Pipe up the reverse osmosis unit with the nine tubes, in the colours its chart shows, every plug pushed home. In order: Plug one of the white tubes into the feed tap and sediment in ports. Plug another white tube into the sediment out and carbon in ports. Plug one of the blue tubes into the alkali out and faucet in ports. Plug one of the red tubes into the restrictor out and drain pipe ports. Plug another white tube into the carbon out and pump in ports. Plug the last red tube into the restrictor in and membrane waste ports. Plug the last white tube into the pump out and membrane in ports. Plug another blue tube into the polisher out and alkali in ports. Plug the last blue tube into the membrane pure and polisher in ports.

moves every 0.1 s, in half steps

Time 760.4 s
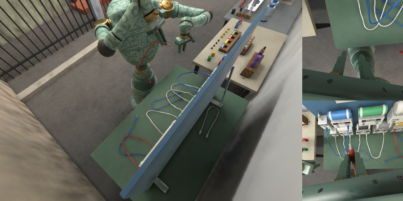C559 R511626408543587475451499413012e435623405 L547691469500600500415500447029e597654522

B530443532
B530441533
B531439533
B532439534
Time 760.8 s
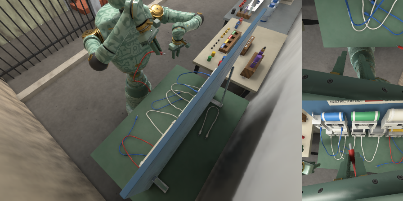C559 R504626390546587479460499409012e429623380 L534691455500600500421500439029e579654512

B532439534
B532438534
B532439534
B531440534
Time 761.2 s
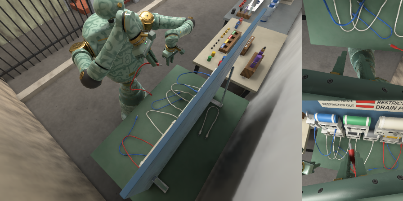C559 R500626371547587484469500405012e425623354 L522691438500600500427500431029e561654500

B530441533
B530443532
B529445530
B527448529
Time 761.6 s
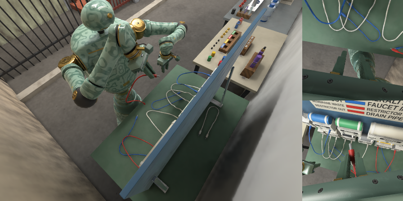C559 R497626353549587489478500402012e425623328 L513691422500600500434500425029e546654487

B525451527
B523454525
B521457524
B520461522
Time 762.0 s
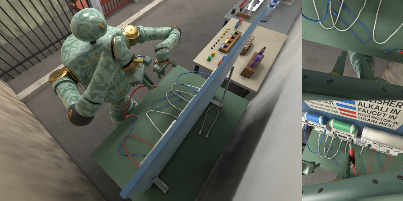C559 R496626339549587492486500401012e426623308 L507691409500600500440500420029e534654476

B518466519
B515470516
B512475513
B510480511
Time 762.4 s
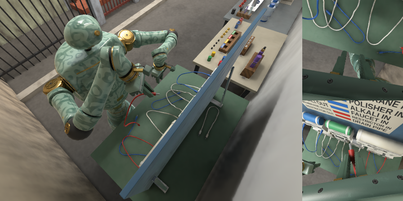C559 R496626329550587495490500400012e427623295 L504691400500600500444500417029e527654468

B507485508
B505490506
hold
hold
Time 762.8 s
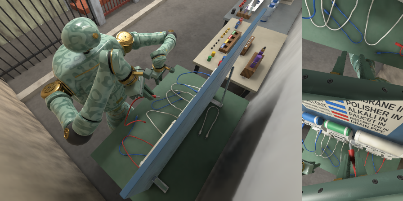C559 R496626327550587496492500400012e428623290 L503691398500600500445500417029e525654465

hold
hold
hold
hold
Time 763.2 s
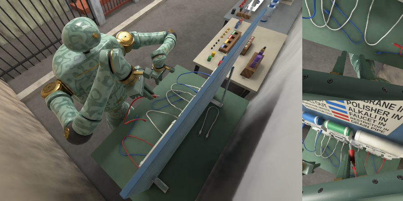C559 R496626327550587495492500400012e428623290 L503691398500600500445500417029e525654465

hold
hold
hold
hold
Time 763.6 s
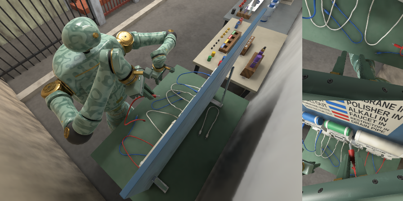C559 R496626327550587495492499400012e428623290 L503691398500600500445500417029e525654465

hold
hold
hold
hold
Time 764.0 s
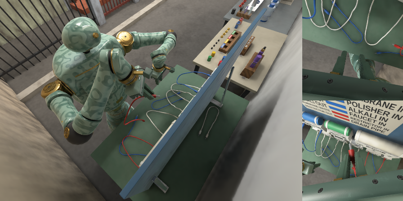C559 R496626327550587495492499400012e428623290 L503691398500600500445500417029e525654465

hold
hold
hold
hold
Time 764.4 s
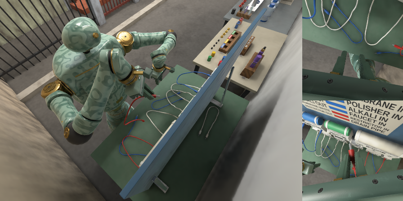C559 R496626327550587495492499400012e428623290 L503691398500600500445500417029e525654465

hold
hold
hold
hold
hold
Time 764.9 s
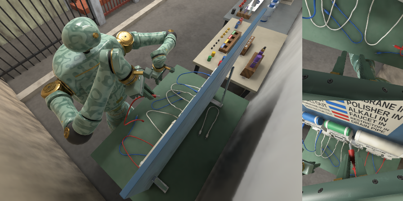C559 R496626327550587495492499400012e428623290 L503691398500600500445500417029e525654465

hold
hold
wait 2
L496504494502496502500
L494512486504490506510
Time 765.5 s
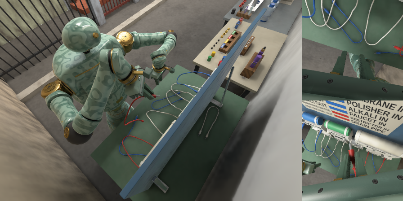C559 R496626327550587495492499400012e428623290 L502692398499600501447500415035e525655464

L488522474506480512500
L483532462506472516500
L477540450508464520500
L475548444508458526500
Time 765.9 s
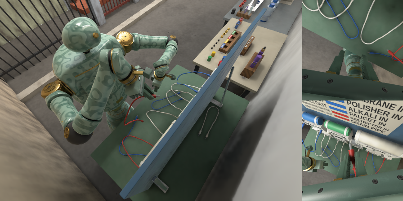C559 R496626327550587495492499400012e428623290 L499699389485599506467500406039e527659455

L473550440506456528500e495548456
L473550440504456528500e489554464
L473550440500454528500e484554472
L473550440498454528500e480556480
